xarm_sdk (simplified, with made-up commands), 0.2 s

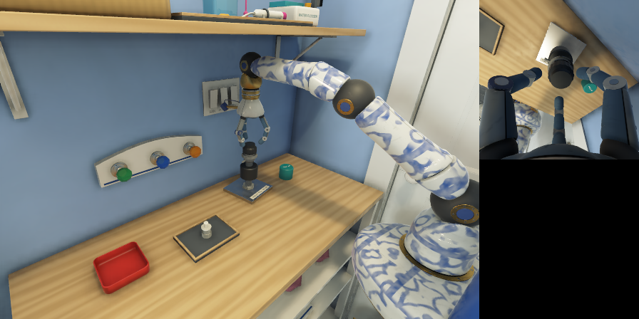R 610 219 214, 0 -1 -100, 32 -95 1, 62, tips 0 -39 146, 34 19 146, -34 19 146. Camera -77 687 552, 76 -47 -45, -52 -85 2
arm.set_servo_cartesian([610.3, 218.8, 214.3, 179.5, 0.4, 18.4])
arm.set_gripper_position(372)
arm.move_thumb(0.0, -39.1, 146.4)
arm.move_index(34.1, 19.5, 146.4)
arm.move_middle(-33.7, 19.3, 146.3)

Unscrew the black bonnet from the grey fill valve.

arm.set_servo_cartesian([612.2, 217.6, 194.0, 179.4, 0.3, 18.4])
arm.set_gripper_position(374)
arm.move_thumb(0.0, -39.4, 146.4)
arm.move_index(34.4, 19.6, 146.5)
arm.move_middle(-34.0, 19.5, 146.4)
